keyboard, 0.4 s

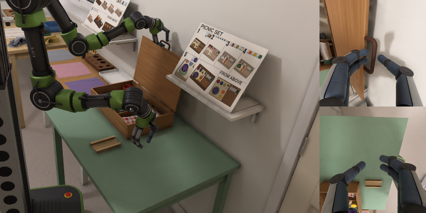R 5 795 1087, 0 100 0, -75 0 -67, 32, tips 0 -25 145, 12 24 147, -12 24 146. L 80 592 1810, 48 81 33, 66 -59 47, 22, tips 0 20 145, 12 -19 147, -12 -19 147. Base. Camera 1027, 4 49 87, 100 -9 0

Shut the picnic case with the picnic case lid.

L> f1 x6 thumb 0 -3 0 index 0 3 0 middle 0 5 0
